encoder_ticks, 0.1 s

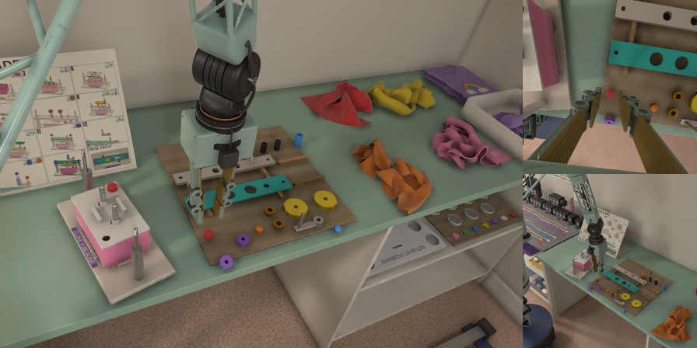R joints -38 40 125 5 15 -57, 512 391 98, -2 2 -100, 100 1 -2, 35. Torso joints 166. Base. Camera 234 -187 780, 42 62 -66, 88 -45 14
1612,2508,3465,2110,2222,1396,35,166,0,0,2048

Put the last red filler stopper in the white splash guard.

1612,2527,3473,2063,2191,1443,35,166,0,0,2048
